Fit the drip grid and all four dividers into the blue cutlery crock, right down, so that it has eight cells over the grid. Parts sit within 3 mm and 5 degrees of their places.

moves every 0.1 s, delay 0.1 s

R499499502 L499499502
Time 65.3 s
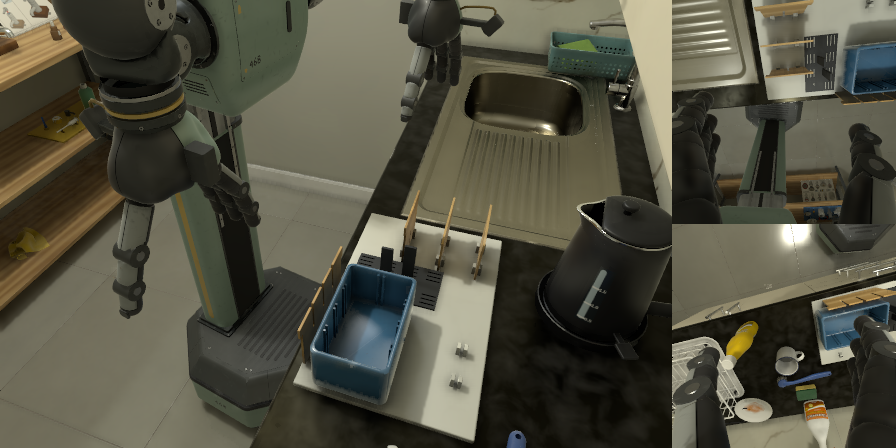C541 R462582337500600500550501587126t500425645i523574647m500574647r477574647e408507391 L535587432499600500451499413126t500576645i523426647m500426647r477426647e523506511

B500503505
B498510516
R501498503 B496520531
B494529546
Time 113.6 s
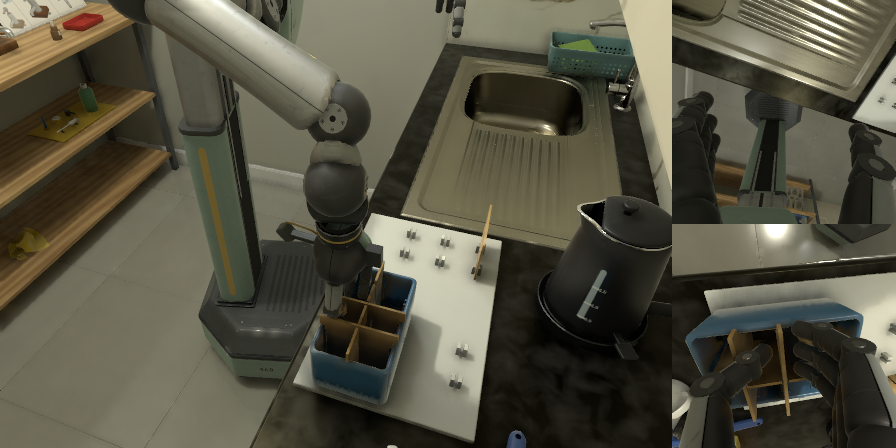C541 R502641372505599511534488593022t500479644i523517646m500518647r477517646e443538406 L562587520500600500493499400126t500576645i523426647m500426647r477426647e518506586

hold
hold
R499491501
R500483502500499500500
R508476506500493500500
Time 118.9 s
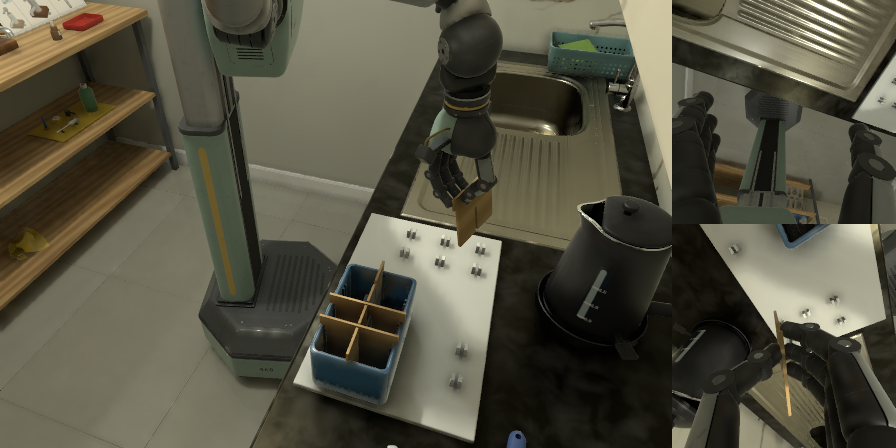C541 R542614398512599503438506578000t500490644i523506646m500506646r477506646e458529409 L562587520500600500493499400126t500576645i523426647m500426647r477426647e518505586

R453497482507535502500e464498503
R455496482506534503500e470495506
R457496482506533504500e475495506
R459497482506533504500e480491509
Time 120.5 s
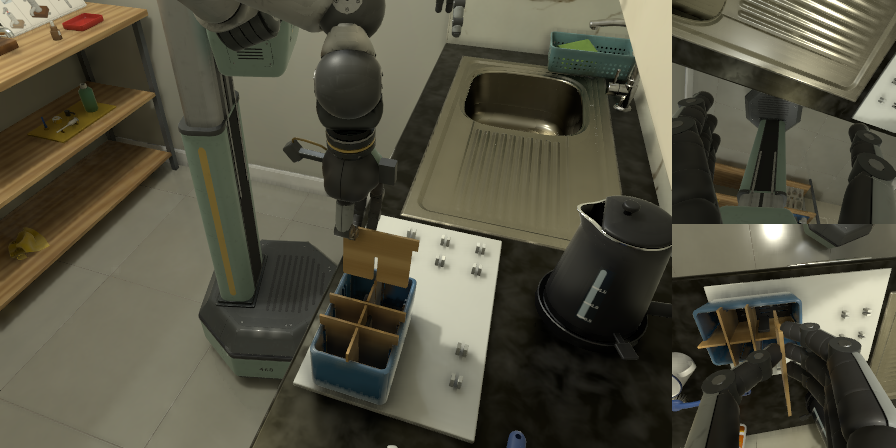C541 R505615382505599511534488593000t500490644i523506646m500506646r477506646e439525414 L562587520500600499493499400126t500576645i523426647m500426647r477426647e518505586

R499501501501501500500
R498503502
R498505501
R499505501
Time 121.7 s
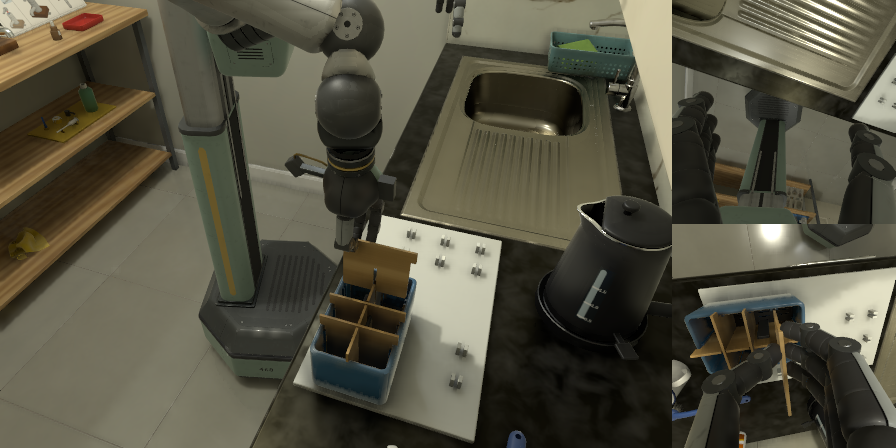C541 R505621382505599512535487593000t500490644i523506646m500506646r477506646e439528412 L562587520500600500493499400126t500576645i523426647m500426647r477426647e518506586

hold
hold
hold
R499501501
R499504501
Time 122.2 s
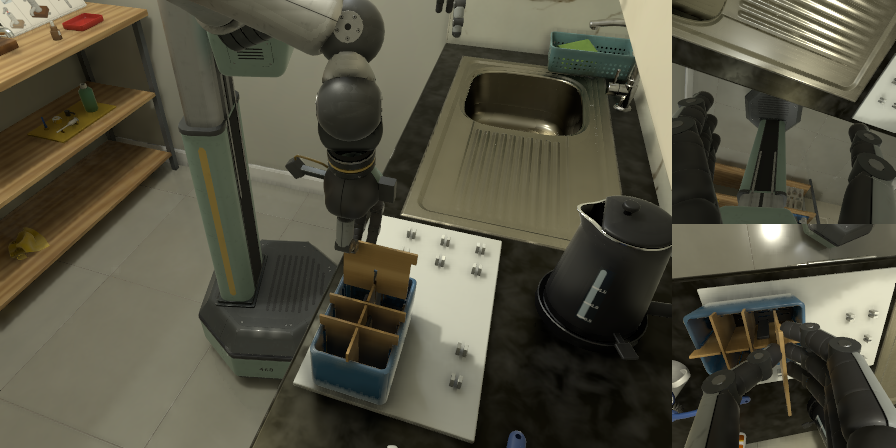C541 R506622382505599512535487593000t500490644i523506646m500506646r477506646e440529411 L562587520500600499493499400126t500576645i523426647m500426647r477426647e518506586

R499505502
R499505502
R499505501
R499504501
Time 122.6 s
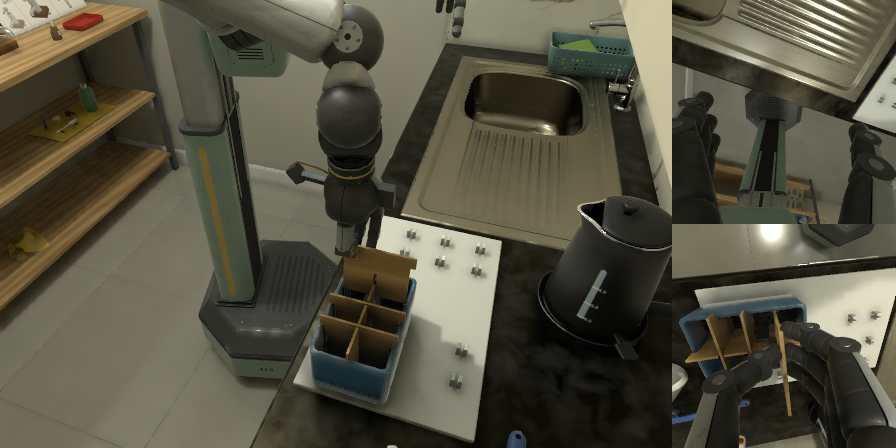C541 R506624382505599512535487593000t500490644i523506646m500506646r477506646e440530411 L562587520500600500493499400126t500576645i523426647m500426647r477426647e518506586

R499504502
R499503502
hold
hold
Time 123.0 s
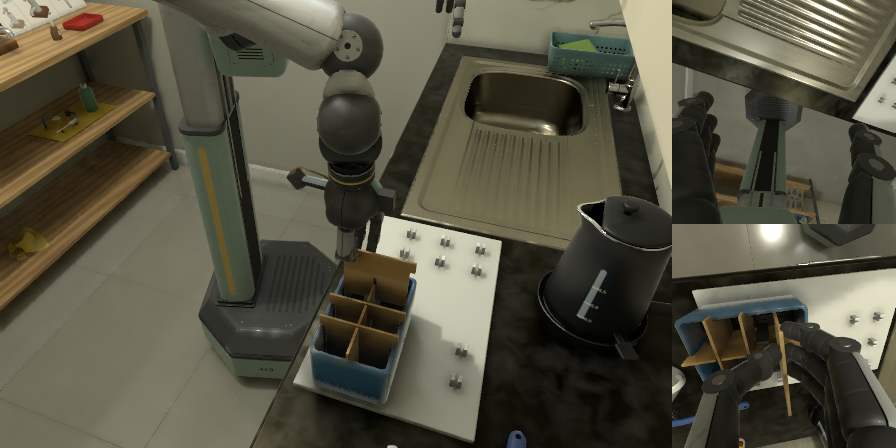C541 R506626382505599512535487593000t500490644i523506646m500506646r477506646e440531410 L562587520500600500493499400126t500576645i523426647m500426647r477426647e518506586

hold
R499504501
R499511500
R499518501
R499522501
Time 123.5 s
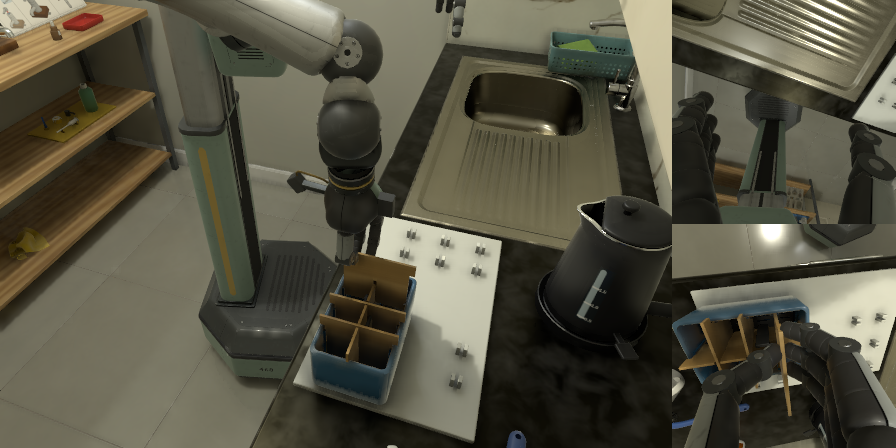C541 R506629382505599512535487593000t500490644i523506646m500506646r477506646e440532409 L562587520500600499493499400126t500576645i523426647m500426647r477426647e518506586

R499523501499500499500
R499520501t500520489i500488494m500487494r500489495
R498515502
R499509502500500500500
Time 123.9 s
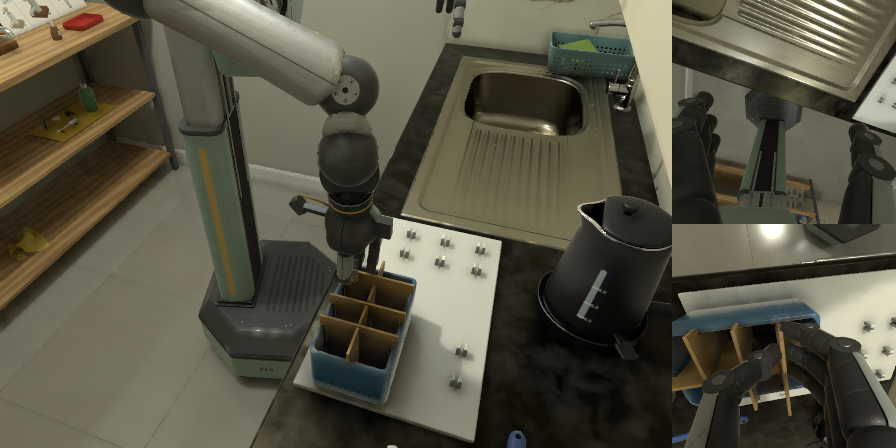C541 R506639382505599511535488593000t500490644i523506646m500506646r477506646e440537407 L562587520500600500493500400126t500576645i523426647m500426647r477426647e518506586

R499503501
R499500501
hold
hold
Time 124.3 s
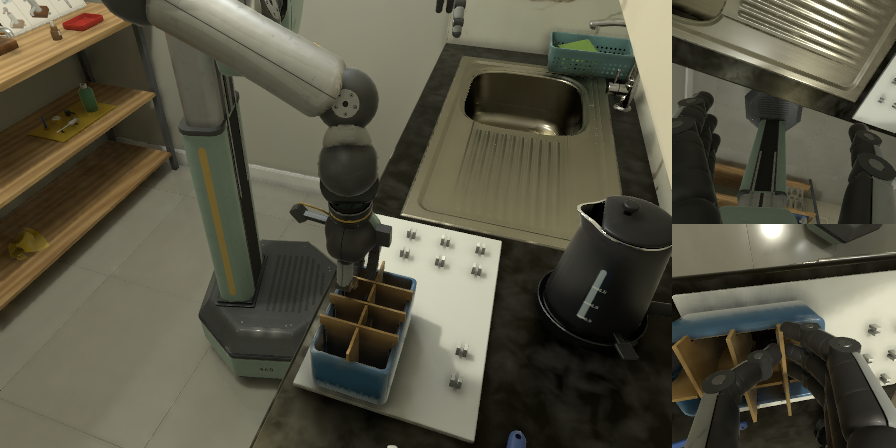C541 R506641382505599511535488593000t500490644i523506646m500506646r477506646e441538406 L562587520500600499493499400126t500576645i523426647m500426647r477426647e518506586

Rt500511495i500494497m500493497r500494497
Rt500500499i500499500m500499500r500499500
R499499501t500499500i500501500m500501500r500501500
hold
Rt500500499i500501500m500501500r500501500
Rt500499500i500501500m500501500r500501500
Rt500495500i500506500m500506500r500506500
Rt500490501i500511500m500511500r500510500
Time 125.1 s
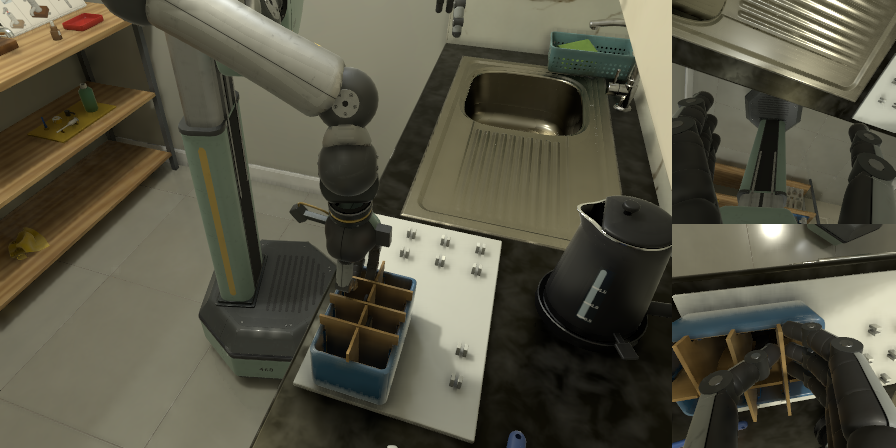C541 R506641382505599511535488593003t500487644i523508646m500508647r477508646e441538406 L562587520500600500493499400126t500576645i523426647m500426647r477426647e518506586

Rt500487501i500514500m500514500r500513500
Rt500486500i500514500m500514500r500513500
Rt500489500i500512500m500512500r500512500
hold
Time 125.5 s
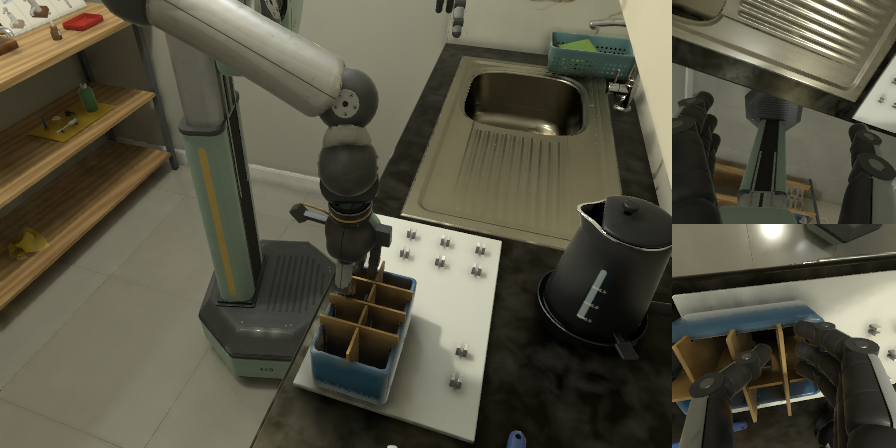C541 R506641382505599511535488593027t500476645i523520646m500521647r477520646e441538406 L562587520500600500493499400126t500576645i523426647m500426647r477426647e518506586

Rt500497500m500504500
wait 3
Rt500499501
hold
R499495501t500498501
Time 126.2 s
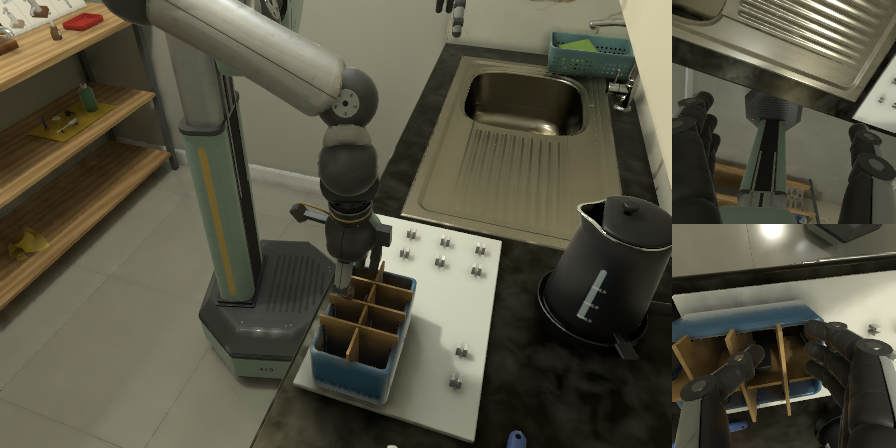C541 R506641382505599511535488593039t500471645i523528646m500528647r477528646e441538406 L562587520500600499493499400126t500576645i523426647m500426647r477426647e518506586

R499489501
R498478501t500499500
R496467502t500500499
R489464505
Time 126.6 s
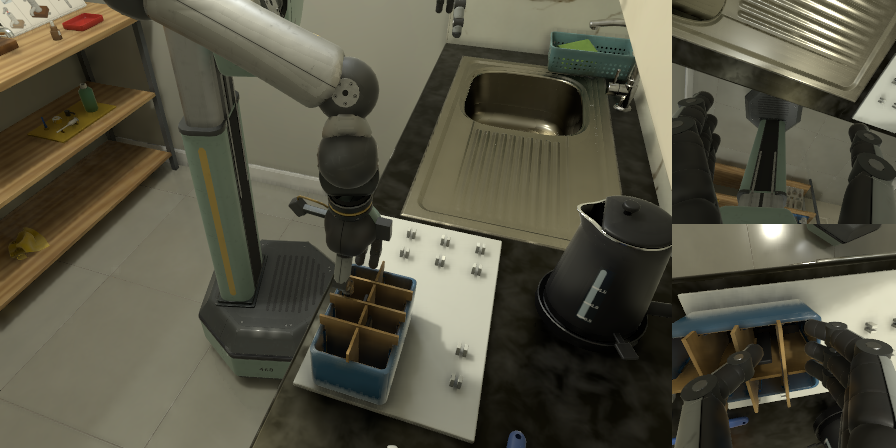C541 R506637382505599511535488593041t500470645i523528646m500528647r477528646e440536407 L562587520500600500493500400126t500576645i523426647m500426647r477426647e518506586

R477467510t500501500
R468474512
R465481513
R468486511
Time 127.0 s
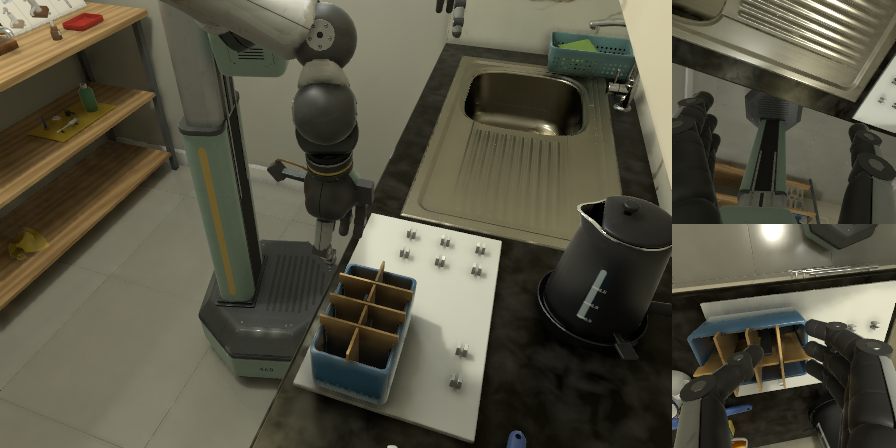C541 R497623385505599511535488593040t500470645i523528646m500528647r477528646e431527415 L562587520500600499493499400126t500576645i523426647m500426647r477426647e518505586

R477491508
R487494505
hold
hold
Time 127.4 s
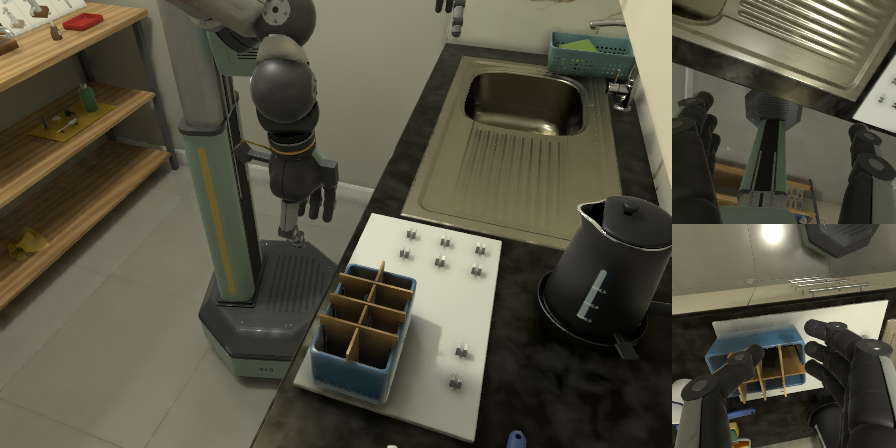C541 R487619389506599511535488593040t500470645i523528646m500528647r477528646e423524421 L562587520500600499493499400126t500576645i523426647m500426647r477426647e518506586

hold
hold
R498499502
hold
